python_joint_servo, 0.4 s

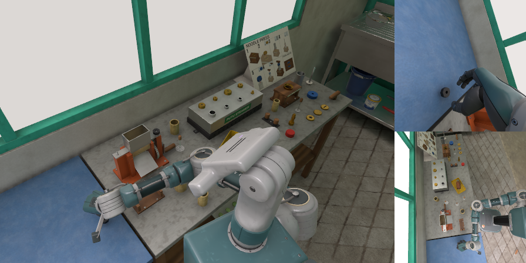R joints 70 -8 -93 82 30 -76 44, 496 262 70, 25 -24 -94, 69 72 0, 42, tips 15 19 124, 23 76 125, 6 75 125, -9 40 66, -21 39 59. Torso joints 673. Base. Camera -123 232 1005, 62 -36 -69, -47 -88 3
arm.servo_j([1.219, -0.146, -1.615, 1.440, 0.523, -1.320, 0.774])
arm.gripper.move(0.042)
arm.move_thumb(0.015, 0.019, 0.124)
arm.move_index(0.023, 0.076, 0.125)
arm.move_middle(0.006, 0.075, 0.125)
arm.move_ring(-0.009, 0.040, 0.066)
arm.move_little(-0.021, 0.039, 0.059)
torso.move(0.673)
base.move(0.000, 0.000, 0.000)

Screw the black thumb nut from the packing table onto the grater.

arm.servo_j([1.198, -0.159, -1.632, 1.417, 0.502, -1.298, 0.770])
arm.move_thumb(0.015, 0.019, 0.125)
arm.move_index(0.023, 0.075, 0.125)
arm.move_ring(-0.009, 0.039, 0.065)
